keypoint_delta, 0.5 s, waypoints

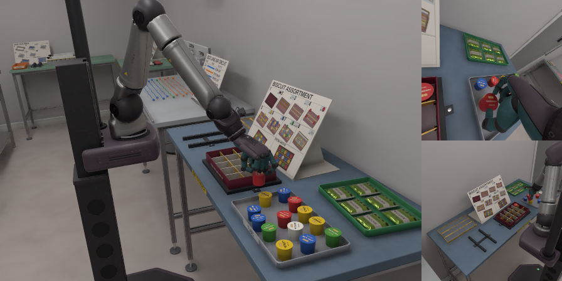R 108 516 1097, 0 100 1, 88 0 -48, 22, tips 17 21 107, 17 71 108, 6 44 65, -10 41 58, -21 41 53. Base. Camera 1460, -3 34 94, 100 7 0

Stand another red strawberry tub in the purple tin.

R440500650509498499482500514t500503498i501496498m500500500r500501499l500500500 B500500500
